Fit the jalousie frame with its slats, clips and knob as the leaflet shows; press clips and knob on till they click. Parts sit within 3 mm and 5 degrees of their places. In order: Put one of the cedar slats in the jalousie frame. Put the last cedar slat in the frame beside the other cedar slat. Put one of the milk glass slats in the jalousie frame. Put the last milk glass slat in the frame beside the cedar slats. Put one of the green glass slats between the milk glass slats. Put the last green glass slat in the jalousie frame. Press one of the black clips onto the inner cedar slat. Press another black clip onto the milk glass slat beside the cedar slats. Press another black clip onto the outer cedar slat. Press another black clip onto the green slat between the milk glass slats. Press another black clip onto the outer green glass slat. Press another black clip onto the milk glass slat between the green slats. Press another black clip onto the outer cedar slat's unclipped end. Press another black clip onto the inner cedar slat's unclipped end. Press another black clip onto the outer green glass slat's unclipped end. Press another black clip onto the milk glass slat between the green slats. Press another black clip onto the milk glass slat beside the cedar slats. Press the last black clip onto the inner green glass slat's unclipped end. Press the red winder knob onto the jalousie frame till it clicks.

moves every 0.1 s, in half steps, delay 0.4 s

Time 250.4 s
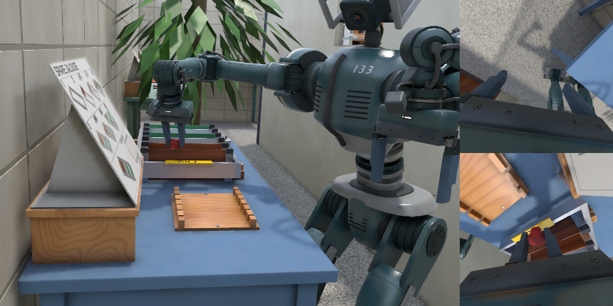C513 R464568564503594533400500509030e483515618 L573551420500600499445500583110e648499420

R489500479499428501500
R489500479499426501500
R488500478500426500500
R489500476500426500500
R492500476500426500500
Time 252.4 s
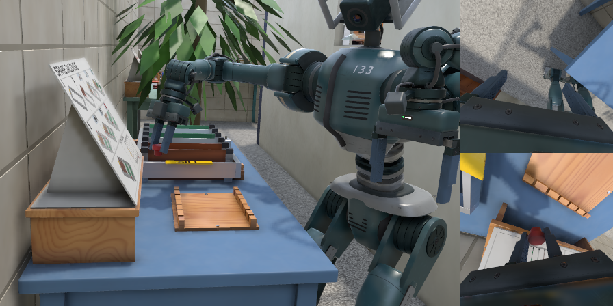C513 R456568542480594472581500442030e490517629 L573551420500600499445500583110e648499420

B499501496
B498504485
B495508469
B493511453
B491514442
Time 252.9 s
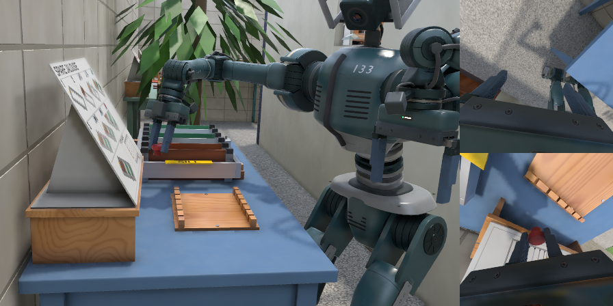C513 R456568541482594470586500449030e490516629 L572551420500600500445500584110e648499420

B490516434
B490517430
R501500499 B490517430
B491516437
B492514445
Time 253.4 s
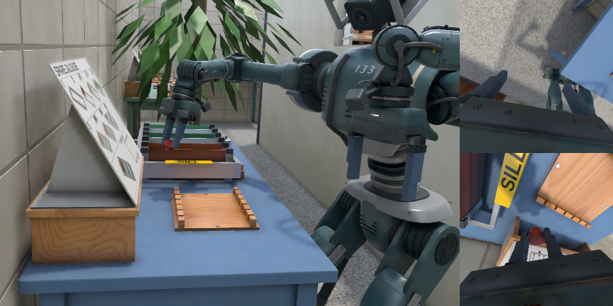C513 R464568563477594473576500435030e514516643 L558551423500600499461500592110e632499409

R500500500501500499500 B494510457
B496506472
hold
hold
hold
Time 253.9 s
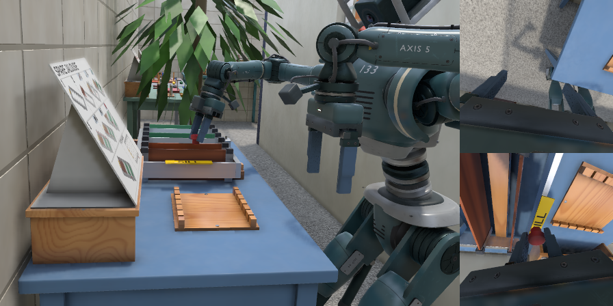C513 R480568586472594479559500419030e546516654 L540551429500600500482500598110e609499399

hold
hold
R500488500
R500476506500506500500
R503472527500524500500
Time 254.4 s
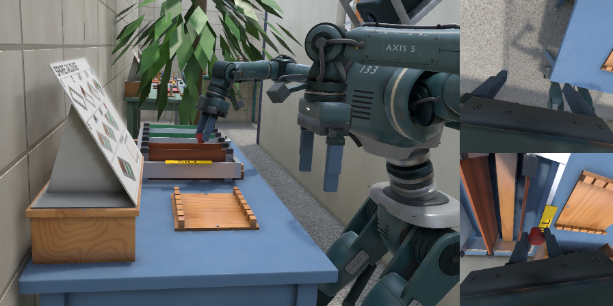C513 R481568588472594480558500418030e548516654 L539551430500600500484500599110e607499399

R506476546500544500500
R506486562500560500500
R506498571500570500500
R509504573500572500500
R510506575500572500500
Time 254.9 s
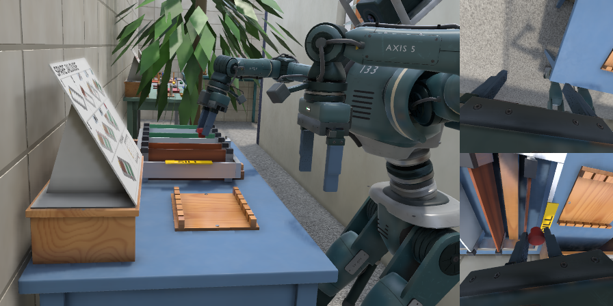C513 R482564592469594483548500412030e550515655 L539551430500600500484500599110e607499399

R512504576501572499500
R510504575501572499500
R512504573500572500500
R513504574500572500500
R515504573500570500500
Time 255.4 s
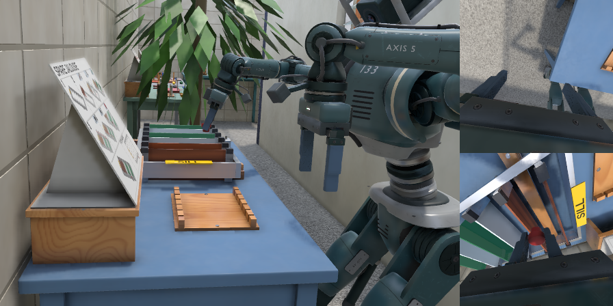C513 R484563611465594505485499401030e558517659 L539551430500600500484500599110e607499399

R515504573500572500500
R516504571500572500500
R515504570501572499500
R515504570501570499500
R516504569501570501500
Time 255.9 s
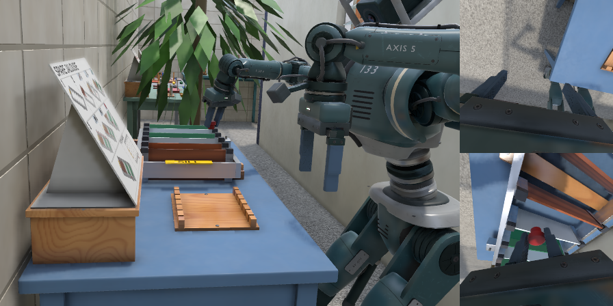C513 R488564633477594526422499437030e563518661 L539551430500600500484500599110e607499399

R516504569501572501500
R516504569500572500500
R517504567500572500500
R516504566500572500500e494492497 Le500500500
R514504564500570500500
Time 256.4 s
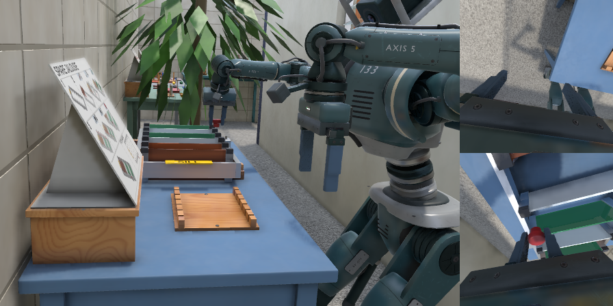C513 R492565650496594535400499492030e563518661 L539551430500600500484500599110e607499399

R514502564501570501500
R517506564500572500500
R514504564500572500500
R513504563500570500500
R513508560501568501500
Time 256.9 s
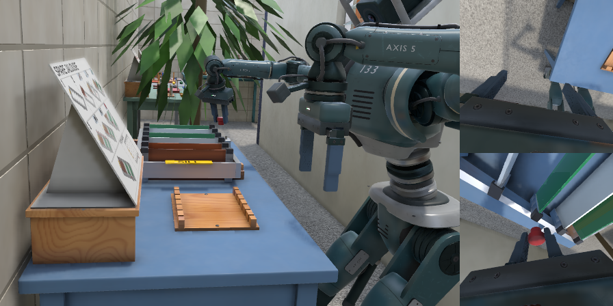C513 R497567670520594527421499561030e561517660 L539551430500600500484500599110e607499399

R511526550501558501500
R507544539500544500500
R504546522501524499500
R500534508500510500500
R499516501
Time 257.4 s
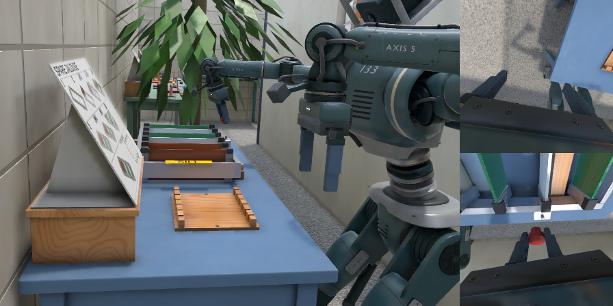C513 R500568684532594511468499595030e556517658 L539551430500600500484500599110e607499399

R500504500
hold
R500500500
hold
R501508501501498499500
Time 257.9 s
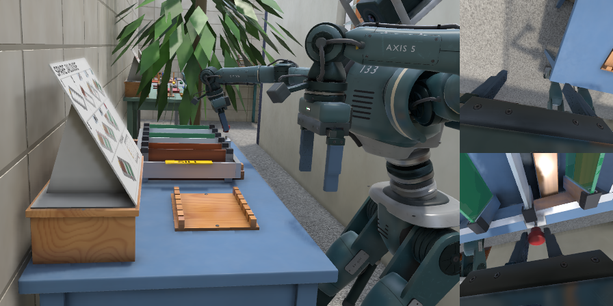C513 R501577688533594505484500599030e552519656 L539551430500600500484500599110e607499399

R504516501
R503520500
R501522501
R500526500
R500528500
R500526500
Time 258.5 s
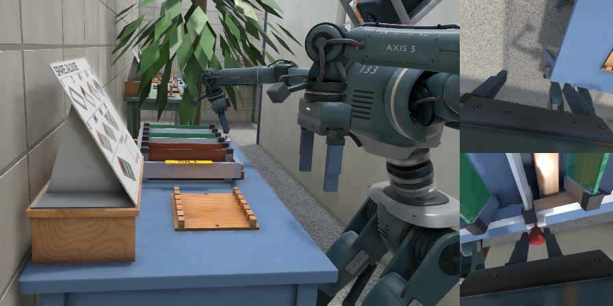C513 R501579689534594506483499599030e552520656 L539551430500600500484500599110e607499399

R500524500
R500524500
hold
hold
R500512500
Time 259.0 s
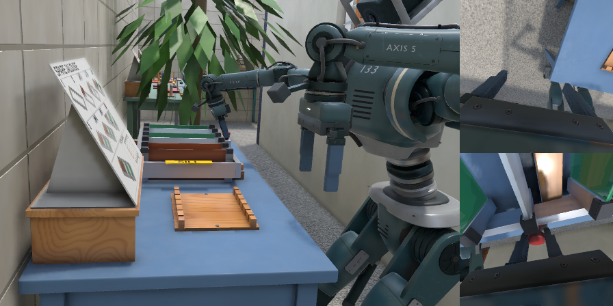C513 R502584689534594507483499599030e551521655 L539551430500600500484500599110e607499399

R500502500
R500498500
R500494500
hold
hold
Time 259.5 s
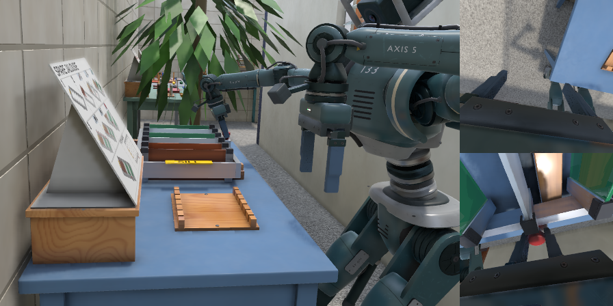C513 R502584689534594507483499599030e551521656 L539551430500600500484500599110e607499399

R499496499500500500510
R500498500500500500517
R500500500
hold
hold
R500498500
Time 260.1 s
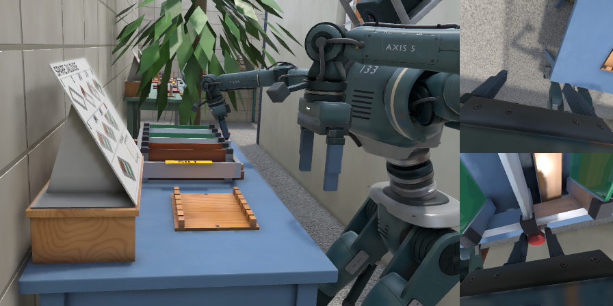C513 R502584689534594507483498599038e552521656 L539551430500600500484500599110e607499399

R500488500
R499474499
R499454499
R500436500
R500420500
R500412500
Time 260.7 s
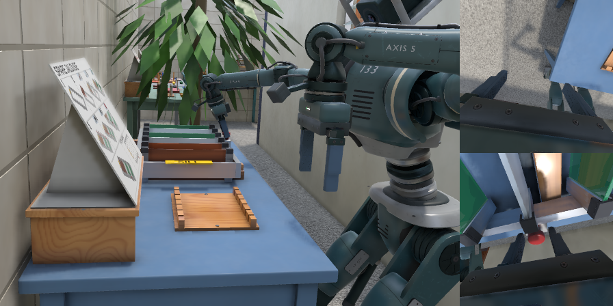C513 R502583689534594507483499599047e552521656 L539551430500600500484500599110e607499399

R500416500
R500428500e495474493
R500450500e494476495
R500468500e496480496
R501486501
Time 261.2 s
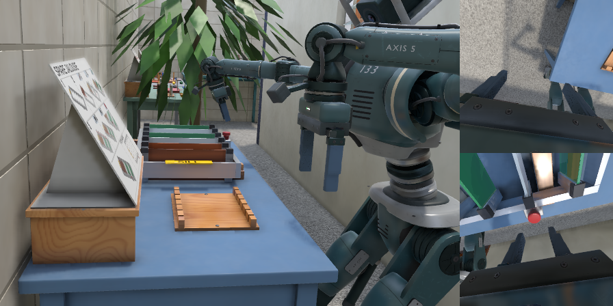C513 R501565689534594507483499599047e552517656 L539551430500600500484500599110e607499399

hold
hold
hold
hold
hold
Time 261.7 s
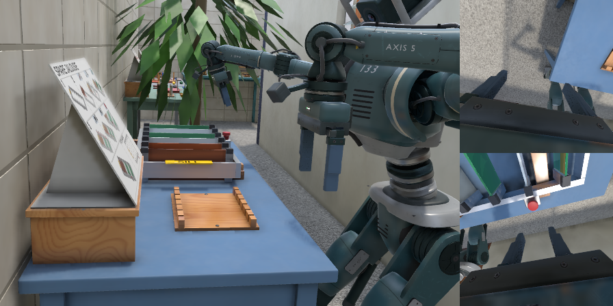C513 R502552689534594507484499599047e551512655 L539551430500600500484500599110e607499399

hold
hold
hold
hold
hold
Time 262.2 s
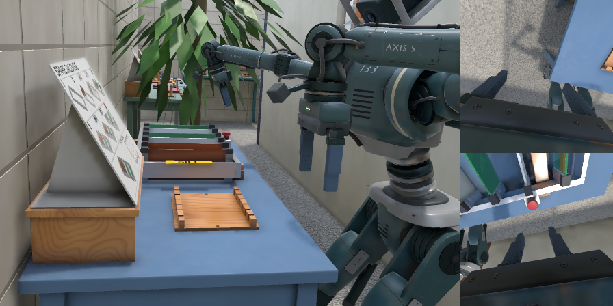C513 R502553689534594507484499599047e551512655 L539551430500600500484500599110e607499399

hold
hold
hold
hold
hold
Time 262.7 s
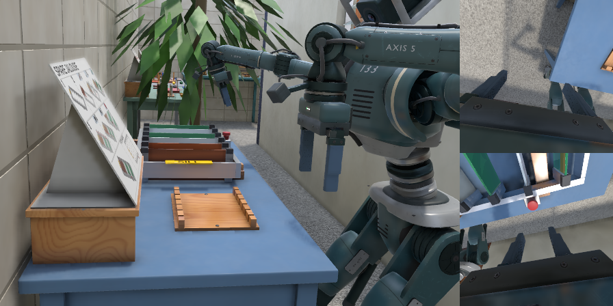C513 R502553689534594507484499599047e551512655 L539551430500600500484500599110e607499399

done
